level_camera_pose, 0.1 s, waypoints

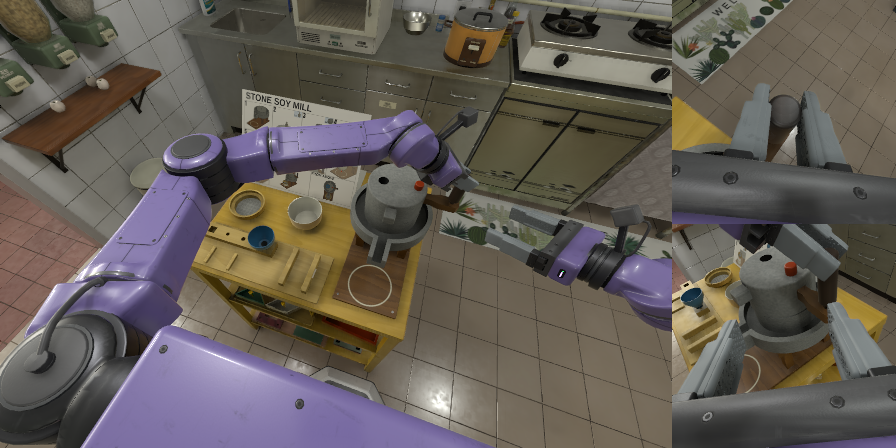R 312 411 277, -60 31 74, 77 0 63, 70. L 281 428 409, 78 61 14, 18 0 -98, 25. Base. Head 18 56. Camera 722, 0 83 56, 100 0 0
R578603319440531574577500563070 L570607352578561514518500402025 B500500500 E500500

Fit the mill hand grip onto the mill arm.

R578603320440532573577500564070 L571612353573563527535499406000 E495499
